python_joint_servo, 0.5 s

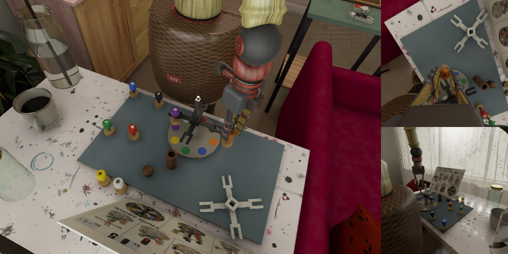R joints -39 13 34 112 -1 21 -29, 368 275 134, 1 0 -100, 94 -34 1, 24. Torso joints 262. Camera 782 331 680, -55 -23 -80, -45 89 5
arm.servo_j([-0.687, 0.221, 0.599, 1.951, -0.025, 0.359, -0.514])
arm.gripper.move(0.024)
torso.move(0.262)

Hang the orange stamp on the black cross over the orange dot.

arm.servo_j([-0.704, 0.203, 0.616, 1.985, 0.000, 0.332, -0.511])
arm.gripper.move(0.019)
